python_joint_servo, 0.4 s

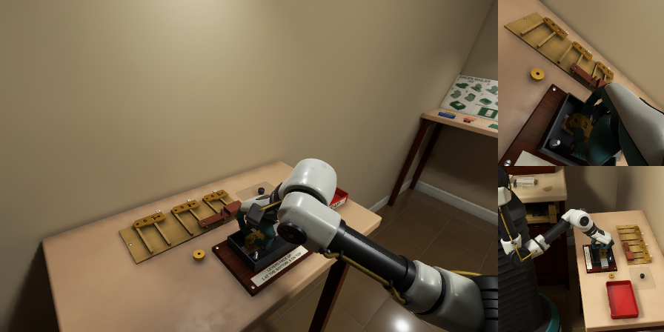R joints -3 16 114 -3 -79 31, 413 -341 900, -2 0 -100, 90 -44 -1, 11, tips 17 29 107, 18 66 107, 6 45 63, -10 43 56, -22 42 51. Torso joints 429. Base. Camera 276 65 1313, 33 -82 -47, -90 -42 9
arm.servo_j([-0.055, 0.278, 1.993, -0.049, -1.382, 0.545])
arm.gripper.move(0.011)
arm.move_thumb(0.017, 0.029, 0.107)
arm.move_index(0.018, 0.066, 0.107)
arm.move_middle(0.006, 0.045, 0.063)
arm.move_ring(-0.010, 0.043, 0.056)
arm.move_little(-0.022, 0.042, 0.051)
torso.move(0.429)
base.move(0.000, 0.000, 0.000)

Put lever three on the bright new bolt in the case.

arm.servo_j([-0.057, 0.275, 1.987, -0.052, -1.374, 0.545])
arm.gripper.move(0.000)
arm.move_thumb(0.018, 0.034, 0.105)
arm.move_index(0.019, 0.061, 0.105)
arm.move_middle(0.007, 0.045, 0.063)
arm.move_little(-0.022, 0.042, 0.050)
